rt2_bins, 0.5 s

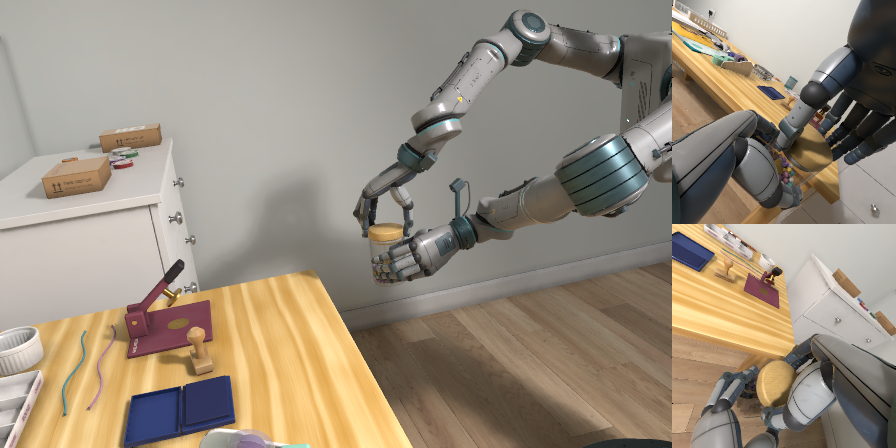R 606 162 118, 0 0 -100, 100 -2 0, 62, tips 15 9 123, 21 86 123, 4 85 123, -13 77 120, -27 79 107. L 607 166 69, 91 -27 -32, -28 -96 2, 62, tips 9 -8 123, 20 -84 123, 3 -86 123, -13 -86 120, -28 -81 107. Camera 458 1170 493, 22 -92 -33, -97 -20 -11

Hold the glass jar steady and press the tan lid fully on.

0 128 128 138 128 128 128 126 128 128 128 128 128 128 128 128 128 128 128 128 128 128 128 128 128 128 128 128 128 127 128 128 128 128 128 128 128 128 128 128 128 128 128 128 128
